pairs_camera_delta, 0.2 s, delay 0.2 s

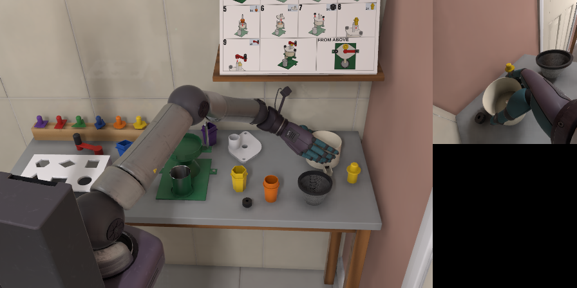R 332 -3 1435, 79 23 57, 39 54 -75, 96, tips 16 -10 123, 22 107 123, 4 105 125, -12 103 121, -27 96 106. Base. Camera 952, -5 -79 -61

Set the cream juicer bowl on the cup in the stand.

position x=-9 y=-9 z=-13 rotation rx=-0.2 ry=-3.4 rz=-3.1 grip=-9 thumb thumb_x=+0 thumb_y=+31 thumb_z=+4 index index_x=-1 index_y=-18 index_z=+5 middle middle_x=+0 middle_y=-13 middle_z=+1 ring ring_x=+0 ring_y=-6 ring_z=+1 little little_x=-1 little_y=+3 little_z=-2 | base forward=+0 left=+0 turn_left=+0.0
